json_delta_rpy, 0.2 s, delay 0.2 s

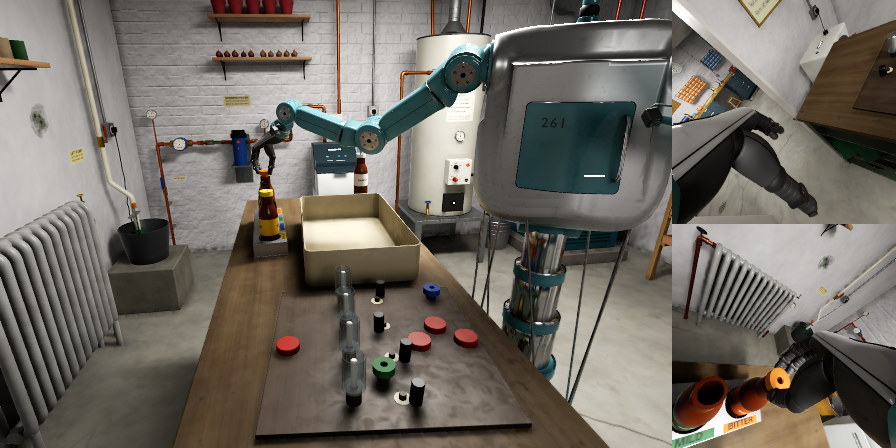R -21 -864 194, 0 -2 -100, -16 -99 2, 27, tips 15 27 124, 25 69 125, 6 69 125. L 436 129 260, 0 0 -100, -100 0 0, 96, tips 15 12 123, 21 -106 124, 4 -106 125. Base. Camera 1066 -166 453, -87 -35 -34, -37 93 -1

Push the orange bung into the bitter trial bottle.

{"right": {"position": {"x": 0.0, "y": -0.2, "z": -8.8}, "grip": 0.13}}
